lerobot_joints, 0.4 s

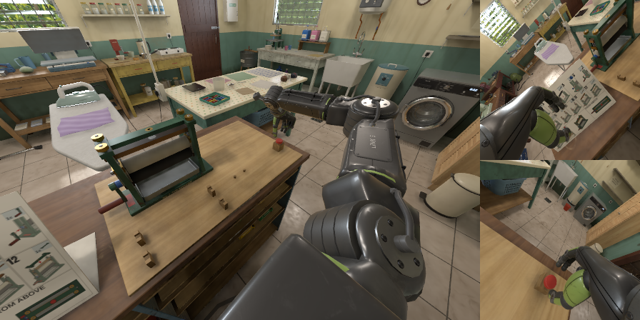R joints 116 76 -123 79 61 -85 94, 436 -644 111, 0 0 -100, 1 -100 -1, 48, tips 15 16 124, 24 78 125, 6 79 125, -10 40 66, -21 39 59. L joints 131 82 -84 118 103 -94 26, 352 329 340, 0 0 -100, -97 26 0, 40, tips 14 -20 124, 24 -74 126, 7 -75 125, -10 -40 66, -22 -40 59. Torso joints 430. Base. Head -43 42. Camera 83 -58 526, 54 -50 -67, -68 -73 0
{"right_j1.pos": 115.6, "right_j2.pos": 76.0, "right_j3.pos": -122.8, "right_j4.pos": 78.8, "right_j5.pos": 60.5, "right_j6.pos": -85.1, "right_j7.pos": 94.0, "right_grip.pos": 50, "right_thumb_x.pos": 14.7, "right_thumb_y.pos": 15.8, "right_thumb_z.pos": 124.0, "right_index_x.pos": 24.1, "right_index_y.pos": 78.4, "right_index_z.pos": 124.8, "right_middle_x.pos": 6.1, "right_middle_y.pos": 78.7, "right_middle_z.pos": 124.9, "right_ring_x.pos": -9.9, "right_ring_y.pos": 40.0, "right_ring_z.pos": 65.7, "right_little_x.pos": -21.0, "right_little_y.pos": 39.2, "right_little_z.pos": 59.4, "left_j1.pos": 131.3, "left_j2.pos": 81.8, "left_j3.pos": -84.2, "left_j4.pos": 118.2, "left_j5.pos": 103.2, "left_j6.pos": -93.9, "left_j7.pos": 26.0, "left_grip.pos": 41, "left_thumb_x.pos": 14.4, "left_thumb_y.pos": -19.6, "left_thumb_z.pos": 123.9, "left_index_x.pos": 23.7, "left_index_y.pos": -74.0, "left_index_z.pos": 125.5, "left_middle_x.pos": 6.6, "left_middle_y.pos": -74.7, "left_middle_z.pos": 125.1, "left_ring_x.pos": -9.8, "left_ring_y.pos": -40.3, "left_ring_z.pos": 65.6, "left_little_x.pos": -21.6, "left_little_y.pos": -39.6, "left_little_z.pos": 59.2, "t1.pos": 430.0, "forward.pos": 0.0, "left.pos": 0.0, "turn_left.pos": 0.0, "pan.pos": -42.8, "tilt.pos": 42.0}

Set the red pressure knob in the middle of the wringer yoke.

{"right_j1.pos": 115.0, "right_j2.pos": 76.1, "right_j3.pos": -122.8, "right_j4.pos": 77.8, "right_j5.pos": 60.2, "right_j6.pos": -84.2, "right_j7.pos": 94.0, "right_grip.pos": 50, "right_thumb_x.pos": 14.5, "right_thumb_y.pos": 15.6, "right_thumb_z.pos": 124.0, "right_index_x.pos": 24.0, "right_index_y.pos": 78.6, "right_index_z.pos": 124.8, "right_middle_x.pos": 6.1, "right_middle_y.pos": 78.7, "right_middle_z.pos": 124.9, "right_ring_x.pos": -9.9, "right_ring_y.pos": 39.9, "right_ring_z.pos": 65.7, "right_little_x.pos": -21.4, "right_little_y.pos": 39.2, "right_little_z.pos": 58.8, "left_j1.pos": 131.3, "left_j2.pos": 81.8, "left_j3.pos": -84.2, "left_j4.pos": 118.3, "left_j5.pos": 103.2, "left_j6.pos": -93.9, "left_j7.pos": 26.0, "left_grip.pos": 42, "left_thumb_x.pos": 14.5, "left_thumb_y.pos": -19.4, "left_thumb_z.pos": 123.9, "left_index_x.pos": 23.7, "left_index_y.pos": -73.7, "left_index_z.pos": 125.5, "left_middle_x.pos": 6.6, "left_middle_y.pos": -74.7, "left_middle_z.pos": 125.1, "left_ring_x.pos": -9.8, "left_ring_y.pos": -40.2, "left_ring_z.pos": 65.4, "left_little_x.pos": -21.3, "left_little_y.pos": -39.5, "left_little_z.pos": 58.6, "t1.pos": 430.0, "forward.pos": 0.0, "left.pos": -0.1, "turn_left.pos": 0.0, "pan.pos": -42.8, "tilt.pos": 42.0}
